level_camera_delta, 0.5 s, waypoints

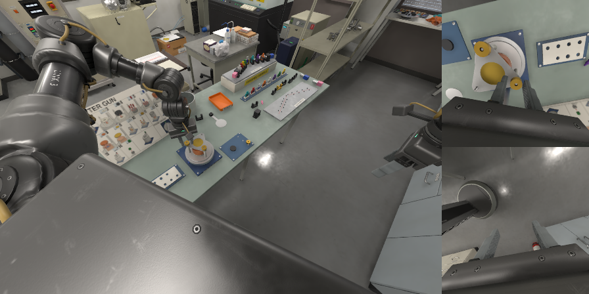R 459 368 191, 0 100 0, 80 0 60, 69. L -157 552 405, 0 100 -1, -95 0 -32, 32. Base. Camera 1550, 0 82 57, 100 0 0

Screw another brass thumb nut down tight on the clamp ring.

R500500499500500500500 L499500500500444501500 B500500500
